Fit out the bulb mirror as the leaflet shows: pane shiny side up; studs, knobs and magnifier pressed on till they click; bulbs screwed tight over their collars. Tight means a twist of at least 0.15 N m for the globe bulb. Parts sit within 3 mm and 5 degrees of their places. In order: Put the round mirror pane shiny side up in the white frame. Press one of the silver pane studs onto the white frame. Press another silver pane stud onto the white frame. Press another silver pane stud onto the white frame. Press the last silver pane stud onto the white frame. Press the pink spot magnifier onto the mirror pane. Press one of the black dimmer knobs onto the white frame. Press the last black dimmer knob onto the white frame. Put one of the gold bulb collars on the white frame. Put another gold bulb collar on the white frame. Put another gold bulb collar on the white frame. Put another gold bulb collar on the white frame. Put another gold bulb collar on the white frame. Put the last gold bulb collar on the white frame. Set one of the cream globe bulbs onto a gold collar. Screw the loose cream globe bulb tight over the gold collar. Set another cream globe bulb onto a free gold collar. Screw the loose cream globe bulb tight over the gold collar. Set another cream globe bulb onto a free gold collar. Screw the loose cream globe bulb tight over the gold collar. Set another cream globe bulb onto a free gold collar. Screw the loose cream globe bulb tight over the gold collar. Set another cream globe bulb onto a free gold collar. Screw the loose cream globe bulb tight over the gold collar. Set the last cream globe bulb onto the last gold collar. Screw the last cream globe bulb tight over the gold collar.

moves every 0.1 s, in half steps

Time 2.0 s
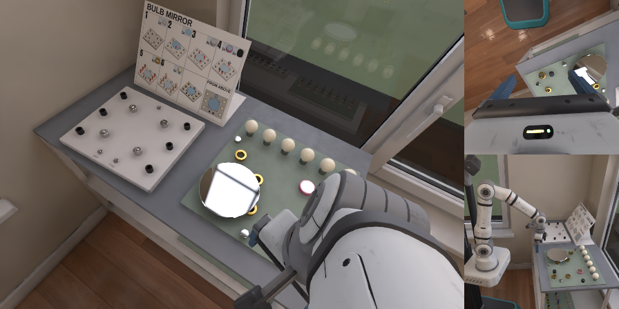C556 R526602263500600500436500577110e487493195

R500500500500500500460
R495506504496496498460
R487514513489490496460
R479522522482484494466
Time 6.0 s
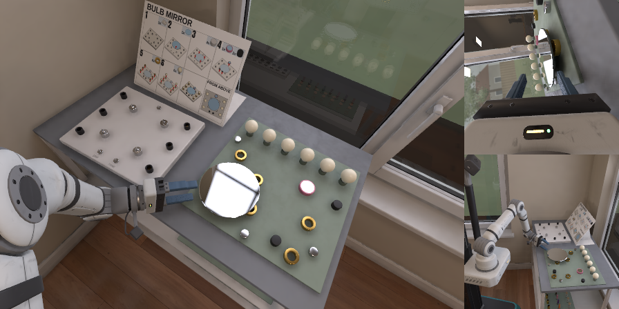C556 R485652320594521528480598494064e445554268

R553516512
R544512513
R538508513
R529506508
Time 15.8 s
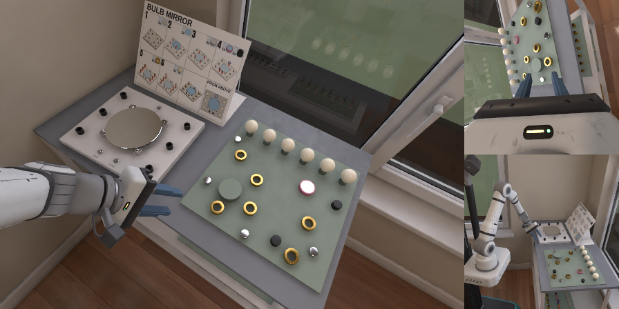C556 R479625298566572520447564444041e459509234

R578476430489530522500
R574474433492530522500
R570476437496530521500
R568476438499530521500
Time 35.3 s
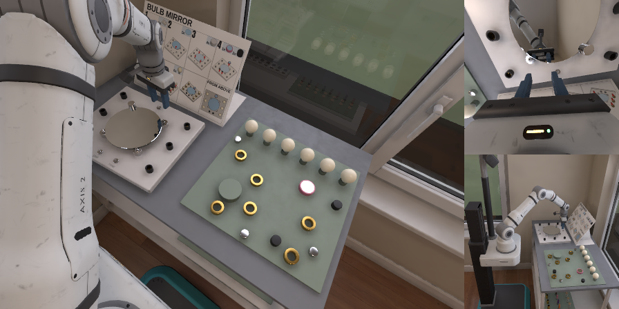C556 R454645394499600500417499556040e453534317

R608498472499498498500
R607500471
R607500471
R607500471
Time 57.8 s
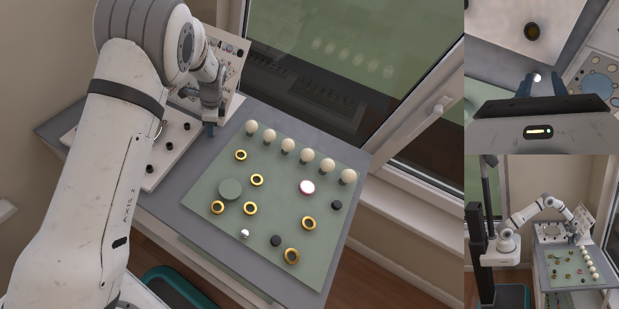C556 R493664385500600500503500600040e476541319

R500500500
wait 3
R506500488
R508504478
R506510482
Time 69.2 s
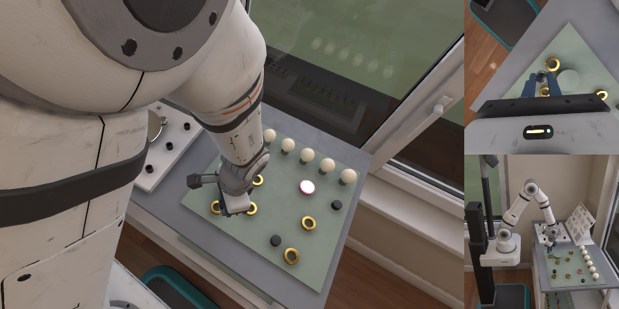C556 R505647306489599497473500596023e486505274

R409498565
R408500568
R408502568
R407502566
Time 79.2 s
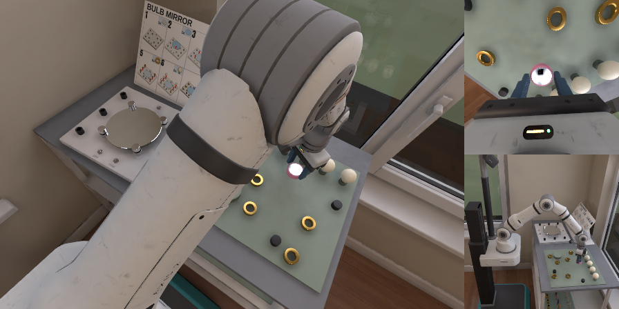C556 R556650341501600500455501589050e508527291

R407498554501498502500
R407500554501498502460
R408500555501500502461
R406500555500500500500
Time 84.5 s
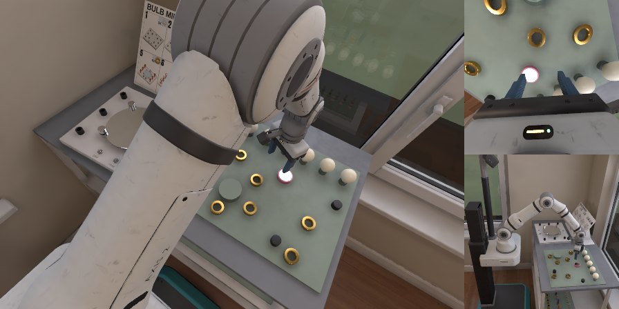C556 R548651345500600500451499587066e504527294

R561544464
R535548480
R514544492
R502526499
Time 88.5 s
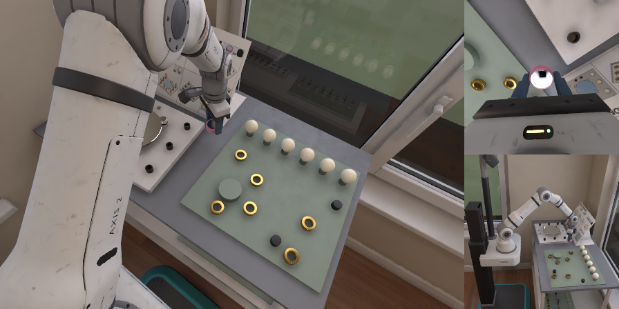C556 R496649376501600500451500587049e475529310

R404498556
R406500555
R406498555
R403500555
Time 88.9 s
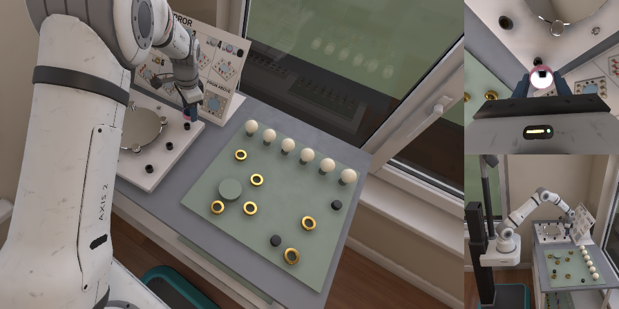C556 R473649390501600500451501587049e464534316

R404498556
R406500555
R413504551
R421510545
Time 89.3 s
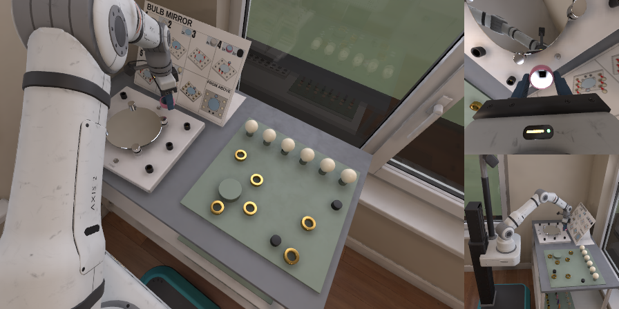C556 R453650401501600500451501587049e454542322

R444522532
R469528519
R488522507
R497510502
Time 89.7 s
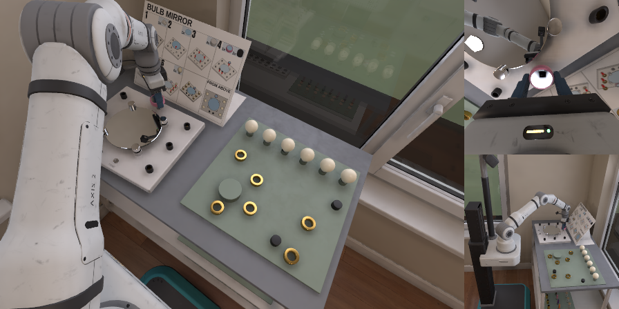C556 R445655406500600500451500587049e450549325

hold
R502502499
hold
hold
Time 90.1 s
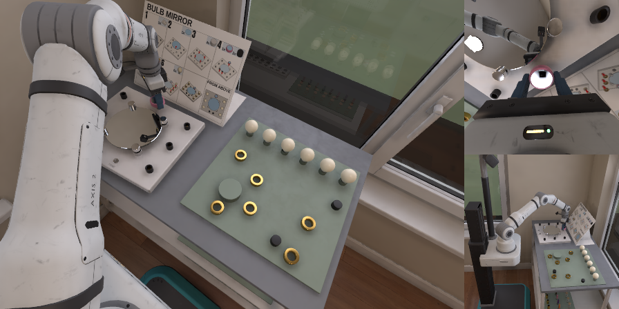C556 R445655406500600500451500587049e450550325

R500498500
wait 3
R500508500
R498518501
R498524501
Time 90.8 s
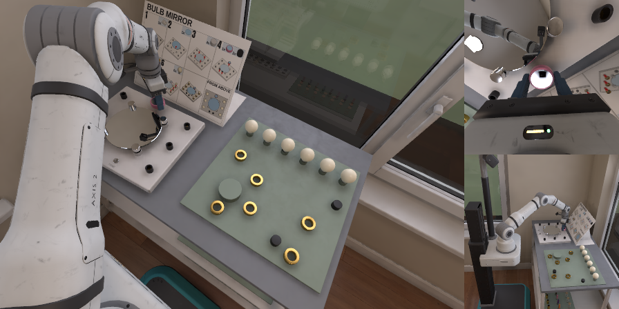C556 R445658406500600500451500587049e450551326

R499522498
R500518500
R500516500
R500512500
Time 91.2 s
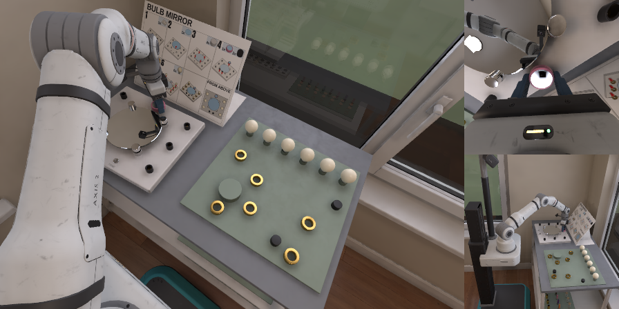C556 R445661406500600500451500587049e450553327

hold
hold
R500500500
R500496500
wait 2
R500496500500500500514
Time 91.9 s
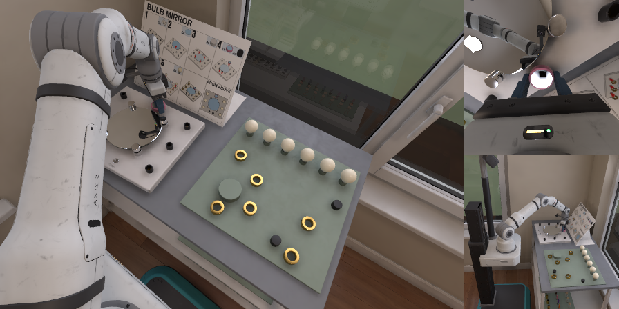C556 R445661406500600500451500587049e450553327

R500496500500500500511
hold
hold
hold
hold
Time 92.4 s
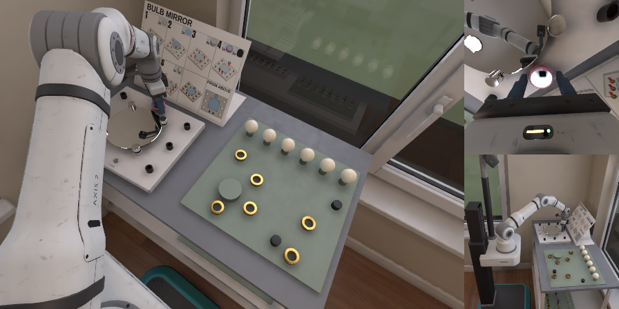C556 R445661406500600500451500587060e450553327

R499482498
R499452498
R513436482500502500500
R541450452500506500500
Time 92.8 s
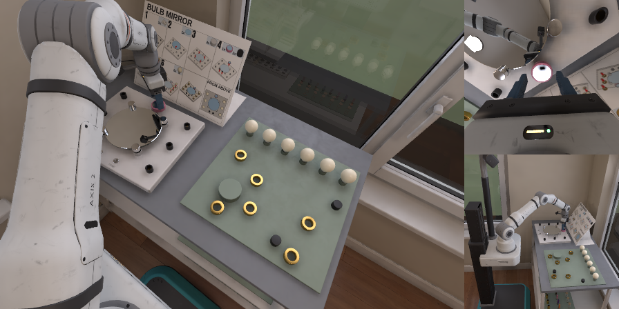C556 R445653405500600500452500587060e450547324

R562470427500508500484
R569488417498510501500
R571498415498510501500
R572502414500510500500
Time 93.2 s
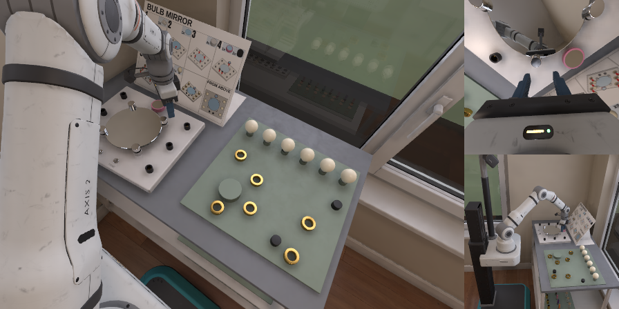C556 R460649389500600500458500591044e458532315

R574500413500510500500
R574498413499510498500
R572500414499510498500
R572500414499510498500
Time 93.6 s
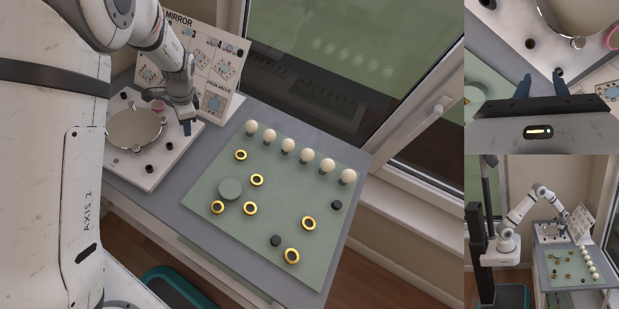C556 R475649370500600500464500593044e466522306

R572500414498510501500
R572500414498510501500
R572500414499510498500
R572500414499510498500
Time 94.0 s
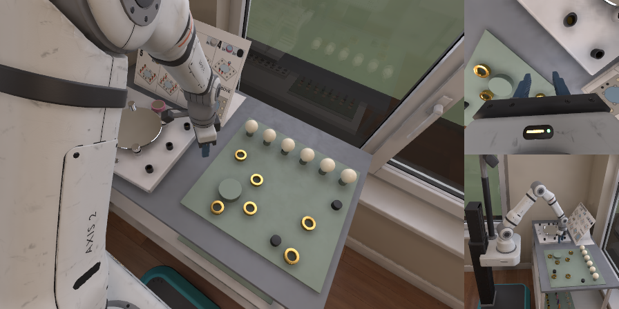C556 R491649352500600500472500596044e474516297

R572500414499510498500
R572500414500510500500
R572500414500510500500
R574500413499510498500
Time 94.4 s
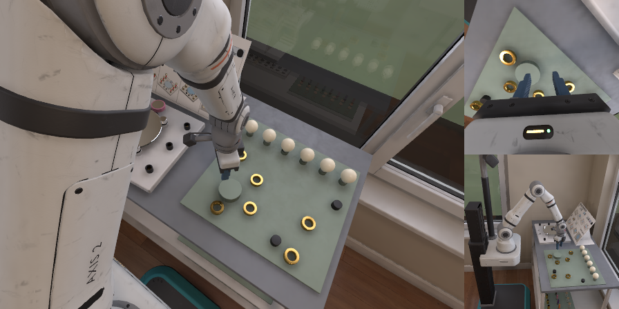C556 R506649334499600501479499598044e483511288

R574500413499510498500
R572500414499510498500
R572500414499510498500
R574500413497510500500
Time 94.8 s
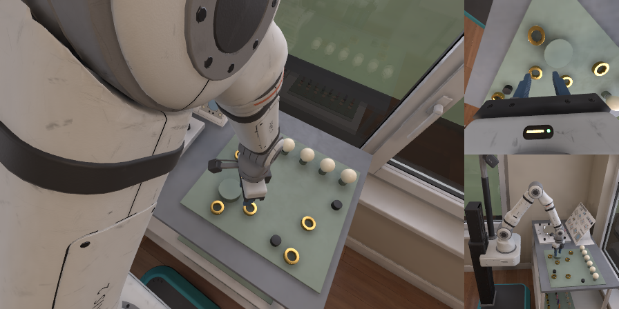C556 R521649315500600501486499599044e492509278

R574502413499510498500
R574504413499510498500
R567516421499510498500
R557538434500510500500
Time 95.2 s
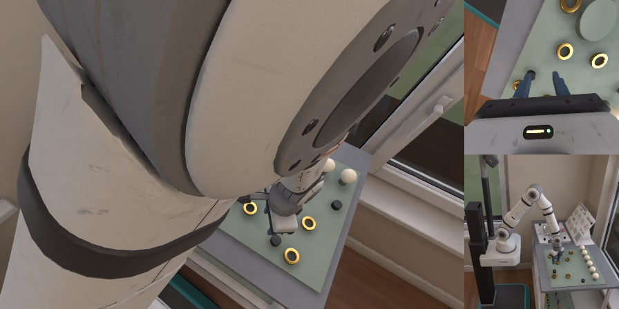C556 R536650297500600500494500600044e501509269

R541550455500508500500
R521552478
R506538495499502498500
R501522502
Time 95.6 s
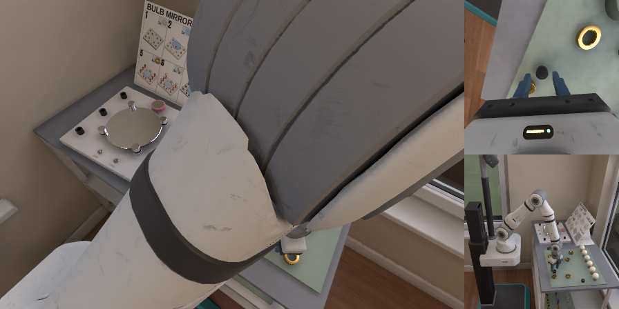C556 R542660291500600500497500600044e510516270

hold
hold
hold
hold
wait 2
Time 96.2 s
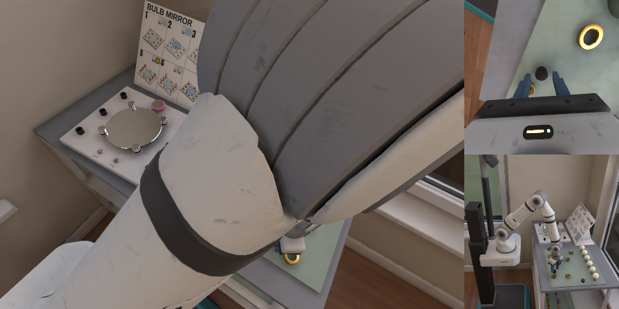C556 R542661291500600500498500600044e511516271

R500510500
R498520501
R498524501
R500518500
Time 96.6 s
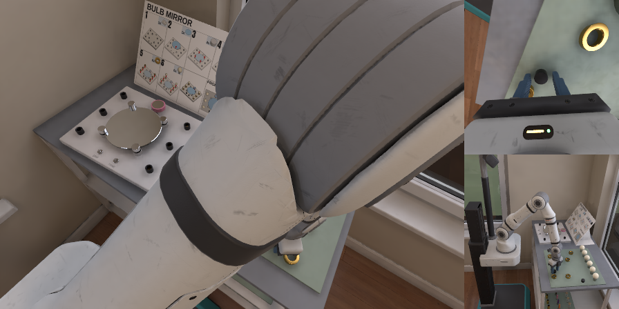C556 R541665291500600500498500600044e513519272

R499510498
hold
R500500500
R500500500500500500460
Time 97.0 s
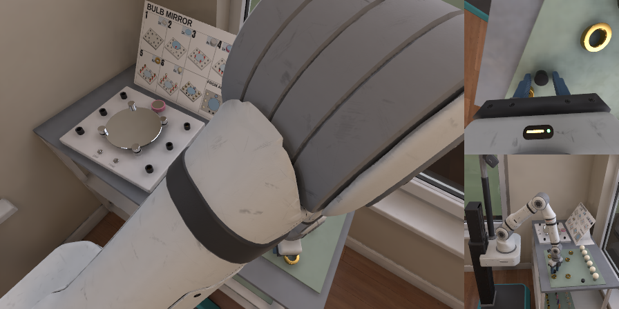C556 R541666291500600500498500600044e514519273

R500500500500500500460
R500500500500500500460
hold
hold
hold
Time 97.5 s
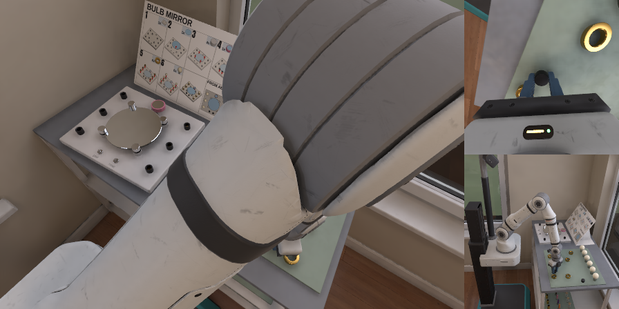C556 R541666291500600500498500600027e514520273

R500494500
R497468500
R490442503500498500500
R466428515500496500500
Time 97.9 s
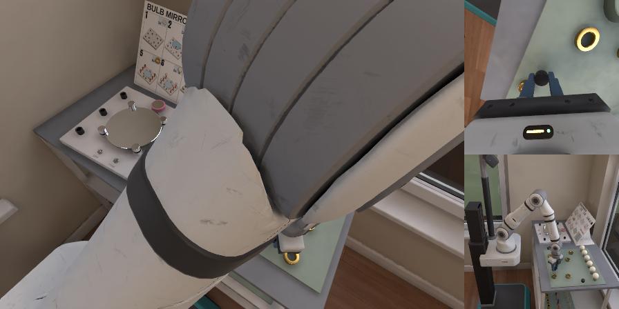C556 R540658292500600500497500600027e509515270

R443432528498496501500
R420454538498496501500
R410476544500496500500
R404492546500494500500
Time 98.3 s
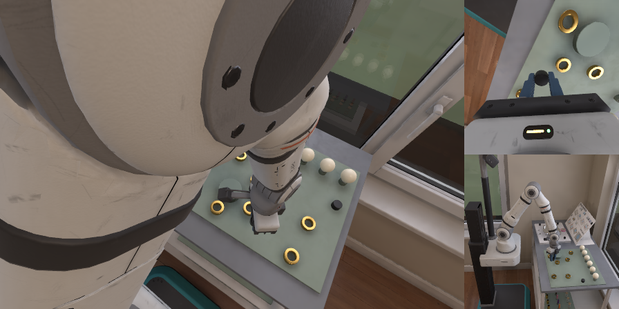C556 R523649300501600499493501600027e495507271

R402498547501494502500
R399502547501496502500
R401502549501496502500
R401502549501494502500
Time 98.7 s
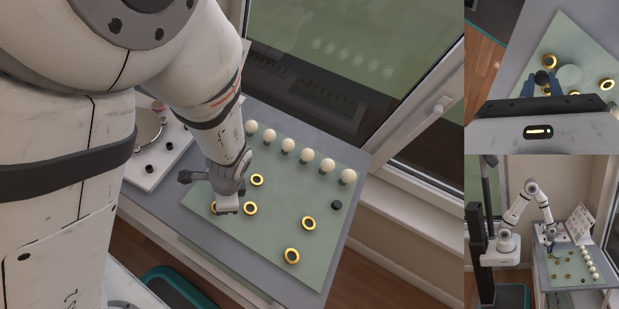C556 R502649310501600499490501599027e483505277

R401500549
R401500549501496502500
R399500547501494502500
R399502547
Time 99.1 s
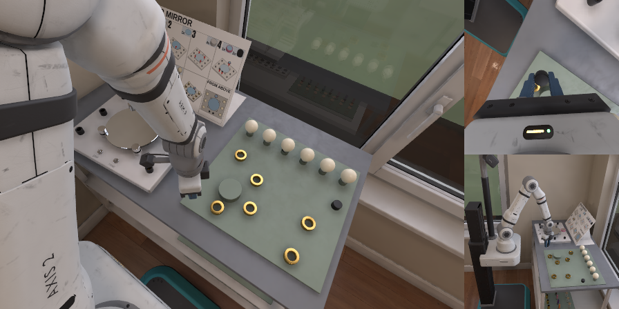C556 R481649320501600500486500599027e471505282

R401502549500496503500
R401500549500494503500
R401500549
R401500549501496502500
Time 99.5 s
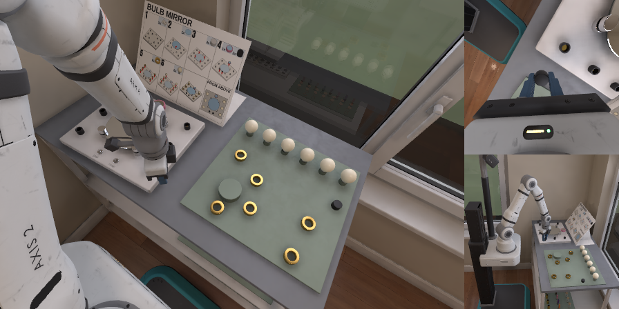C556 R460649330501600499483501599027e460507287

R401500549501494502500
R401500549501494502500
R401500549501496502500
R401502549500496503500
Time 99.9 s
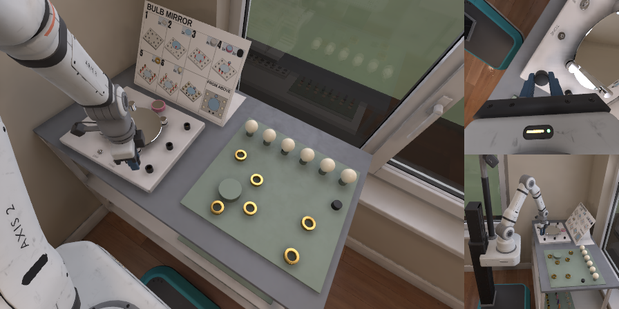C556 R439649340501600500479500598027e448510291

R402500547500494503500
R401500549
R402500547500496500500
R408504545500496500500
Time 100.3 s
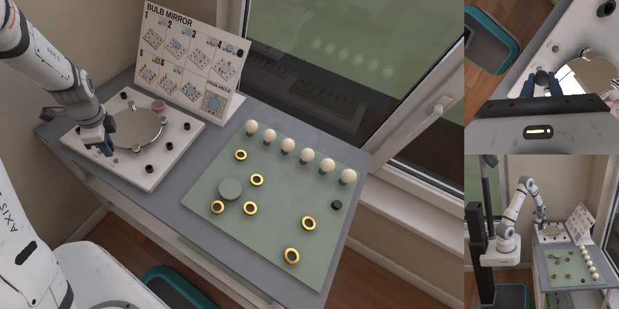C556 R419649350501600499476501597027e437515296

R419510539501496502500
R443520528501496502500
R468526515
R487520506
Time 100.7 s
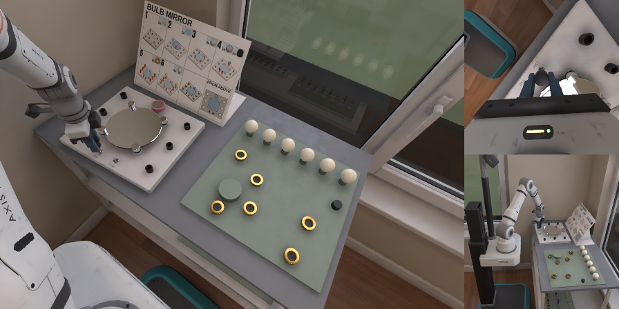C556 R408654355500600500474501596027e430521300

R496510501
R500504500
hold
hold
hold
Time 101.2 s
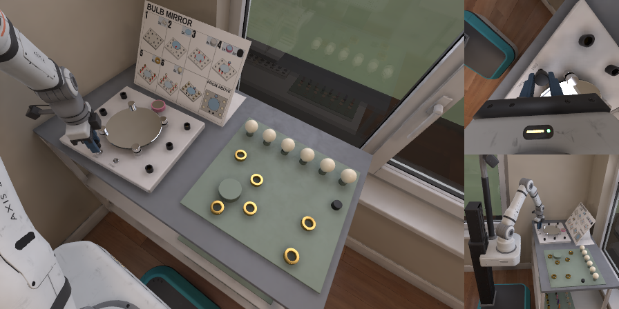C556 R408655355500600500474500596027e429522301

hold
R502510499
R502522499
R502526499
R501520502
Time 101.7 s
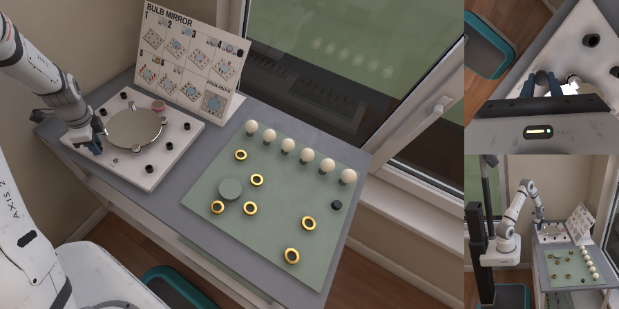C556 R408658355500600500474500596027e429524303

R500518500
R500518500
R500512500
hold
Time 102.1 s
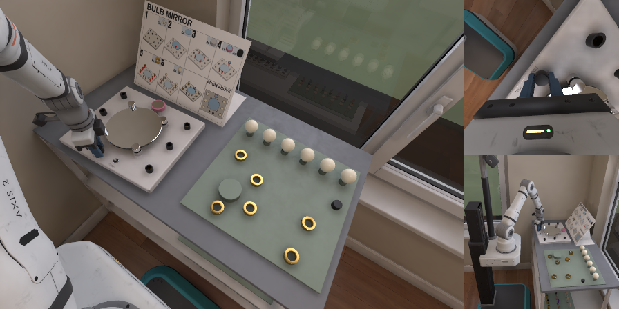C556 R408661355500600500474500596027e428526305

hold
R498502501
R498498501
R498496501
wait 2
R498496501500500500514
R498496501500500500511
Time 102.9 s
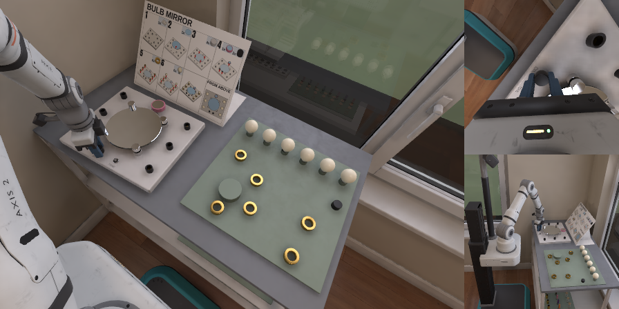C556 R408661355500600500474500596027e428526304

hold
hold
hold
hold
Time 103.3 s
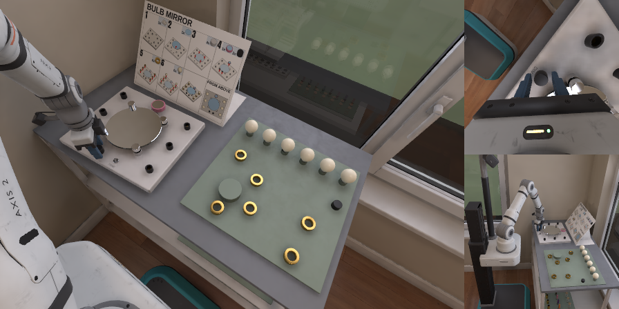C556 R408661355500600500474500596038e428525304

R503484498
R506454498
R531444493
R568458486500498500500
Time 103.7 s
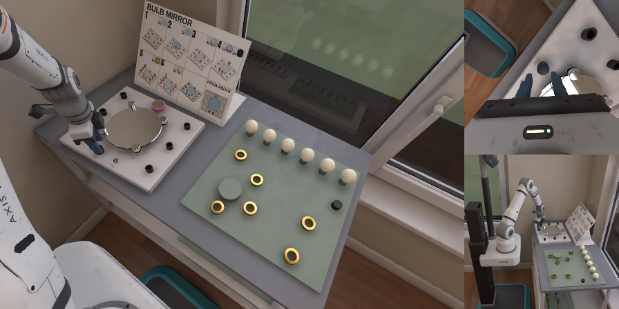C556 R413652354500600500473500596038e431520300

R600480481500498500506
R609492480
R608498478
R608500478
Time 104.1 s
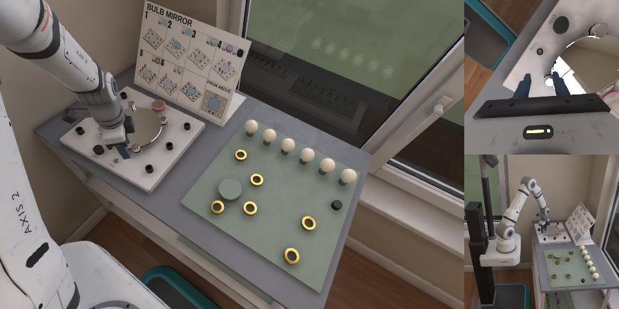C556 R435650350500600500473500596044e443515297

R611502478
R611500478
R611500478499498498500
R611500478
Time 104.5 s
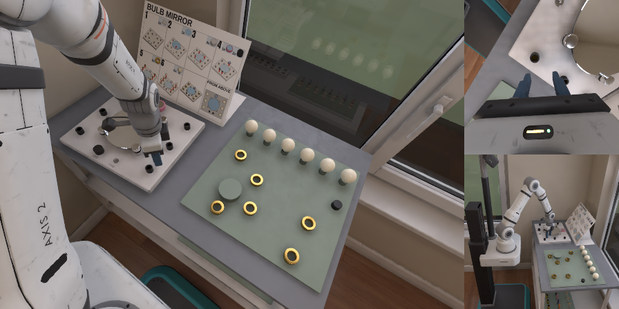C556 R459650345499600500472500596044e456512295

R611500478
R609500480
R608500478
R609500477
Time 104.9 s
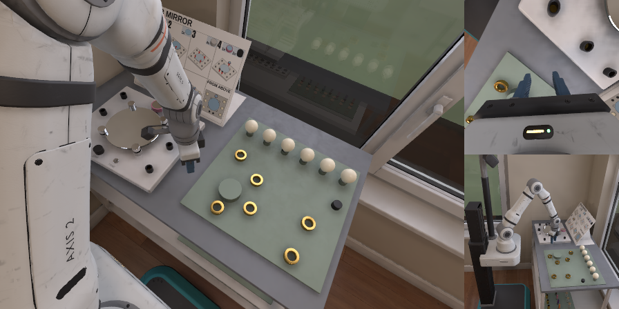C556 R482651340499600500472500596044e469512293

R611500478500498497500
R611500478
R609500480
R609500480
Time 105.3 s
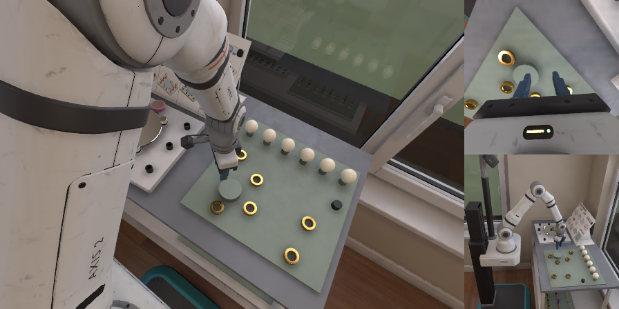C556 R505651336500600500471500596044e481513290

R609500480
R611498478
R611498478500498500500
R611500478
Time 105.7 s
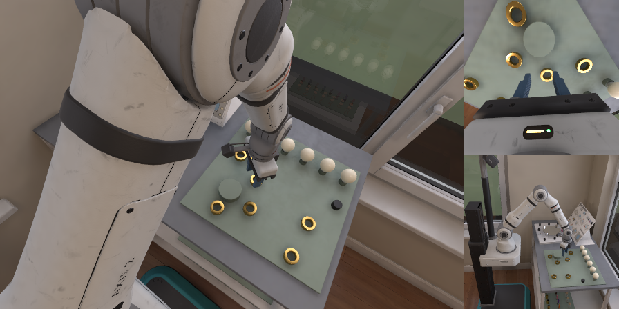C556 R529650331499600500470499596044e494516287

R608500478
R608500478
R609498480
R611498478
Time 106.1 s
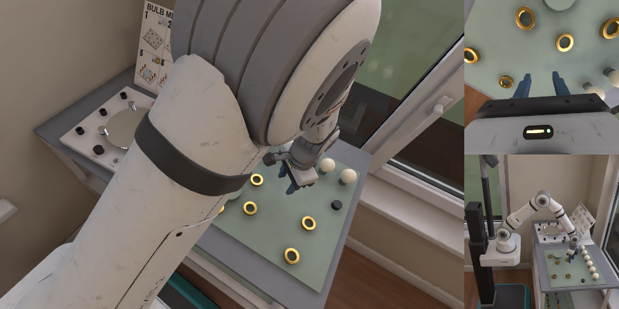C556 R552650327499600500470499595044e506521284

R609500477499498498500
R608500478
R609500480
R609500480
